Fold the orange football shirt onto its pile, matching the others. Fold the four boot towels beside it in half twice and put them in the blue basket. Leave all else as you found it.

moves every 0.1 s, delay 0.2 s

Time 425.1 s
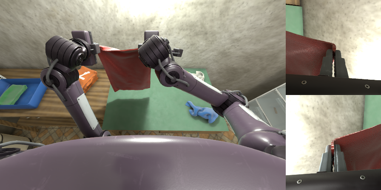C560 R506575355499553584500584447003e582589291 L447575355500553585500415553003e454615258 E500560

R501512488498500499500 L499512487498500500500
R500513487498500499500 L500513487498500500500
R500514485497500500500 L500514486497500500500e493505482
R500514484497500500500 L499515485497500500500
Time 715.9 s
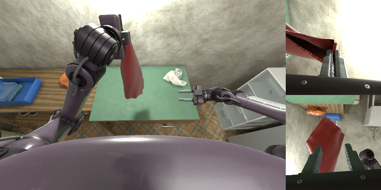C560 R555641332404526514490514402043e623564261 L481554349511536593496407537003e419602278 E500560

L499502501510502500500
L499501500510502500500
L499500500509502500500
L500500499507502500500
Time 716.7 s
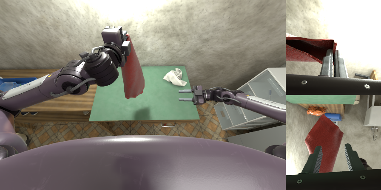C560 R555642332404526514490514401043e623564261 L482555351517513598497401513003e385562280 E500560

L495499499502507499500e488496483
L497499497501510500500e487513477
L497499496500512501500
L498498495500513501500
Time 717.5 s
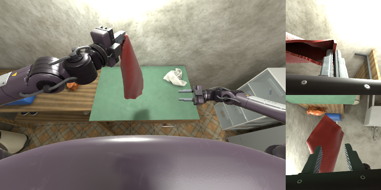C560 R556641332404526514490514402043e623564261 L481555349546511588500401512003e373552263 E500560

L497498494500513501500
L497498494500513501500
L498498494500513500500
L498498494500513500500
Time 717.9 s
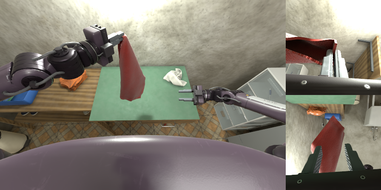C560 R556641332404526514490514402043e624564261 L480554347564512576504401512003e370549255 E500560

L498498494500513501500
L498498495499513501500
L499498495499513501500
L499498496500513501500
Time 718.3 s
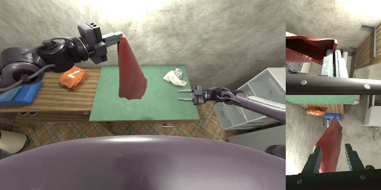C560 R556641332404526514490514402043e624564261 L479554346576513563506401513003e369547251 E500560

L499498496500513500500
L499499495500513500500
L499499495500512501500
L499498495500512501500
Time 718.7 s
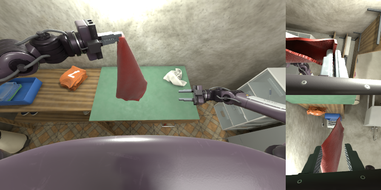C560 R556641332404526514490514401043e624564261 L479554344587514547509401512003e369547252 E500560

L499498496500512501500
L498499496500511501500
L499499496500511501500
L499499496500511501500
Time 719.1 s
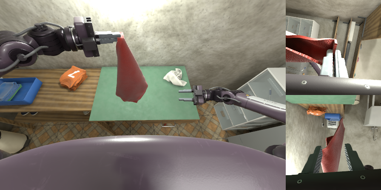C560 R556641332404526514490514401043e624564261 L478553343595515529513401510003e370548255 E500560

L499498496500510501500
L498499496500510501500
L499499496500510500500
L499499496500509500500
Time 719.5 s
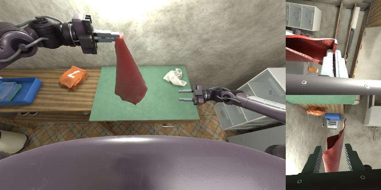C560 R556641332404526514490514402043e624564261 L478553342598516515515401508003e372549260 E500560

L499499496500508501500
L499499496500508501500
L499499497500508501500
L499499497501507501500
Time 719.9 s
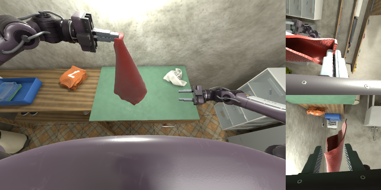C560 R556641332404526514490514402043e624564261 L478553340599517502516402507003e374549265 E500560

L499499497500506500500
L499499497500506500500
hold
L499499498
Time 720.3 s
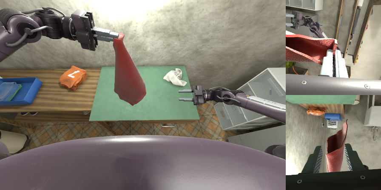C560 R556641332404526514490514401043e624564261 L478553340598517492517402505003e376548269 E500560

hold
hold
hold
hold
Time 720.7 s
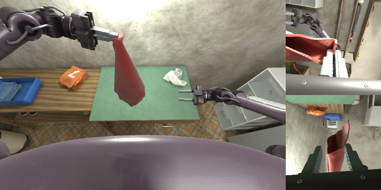C560 R556641332404526514490514402043e624564261 L477553340598517491517402504003e376548269 E500560

L500500499
L501500499
hold
hold
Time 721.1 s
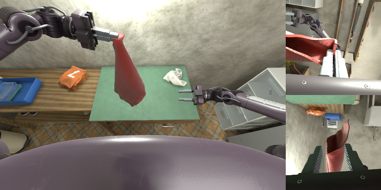C560 R556641332404526514490514401043e624564261 L478553340598517492517402505003e376548270 E500560

hold
hold
hold
hold
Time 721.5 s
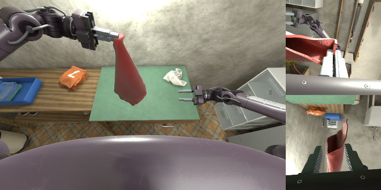C560 R556641332404526514490514401043e624564261 L478553340598517492517402505003e376548270 E500560

hold
hold
hold
hold
hold
